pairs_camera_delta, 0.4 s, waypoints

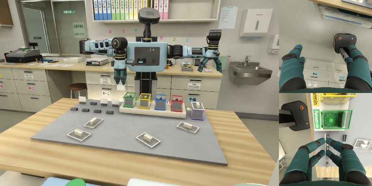R -112 -65 955, -1 94 34, -18 33 -93, 0, tips 18 -7 131, 19 7 131, -19 7 131, -19 -8 130. L 476 -158 1087, 0 94 34, -100 0 1, 112, tips 19 66 131, 19 -66 131, -19 -66 131, -19 66 131. Base. Camera 1281, 0 -94 -34

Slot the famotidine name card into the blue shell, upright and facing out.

R: position x=+180 y=+9 z=-20 rotation rx=-0.2 ry=+0.0 rz=-0.6 thumb thumb_x=+0 thumb_y=+10 thumb_z=-4 index index_x=+0 index_y=-18 index_z=-9 middle middle_x=+0 middle_y=-15 middle_z=-7 ring ring_x=+0 ring_y=+15 ring_z=-7 | L: position x=+0 y=+0 z=+0 rotation rx=+0.0 ry=+0.0 rz=+0.1 | base forward=+0 left=+0 turn_left=+0.0
